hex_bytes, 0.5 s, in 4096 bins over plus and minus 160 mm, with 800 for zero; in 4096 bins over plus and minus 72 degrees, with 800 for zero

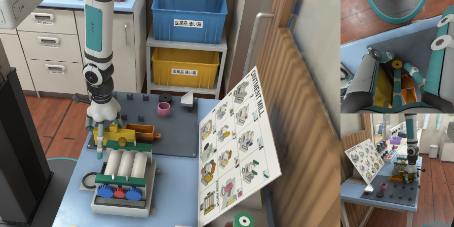R -189 759 756, 0 100 0, 96 0 28, 34, tips 0 -25 147, 113 -36 129, 14 20 147, -15 21 146, -112 -36 129. Base. Camera 776, 2 66 75, 100 -4 0

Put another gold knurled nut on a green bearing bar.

800800800800800800F478008678018008008007BD7A27FC8437A4807800800800800800800
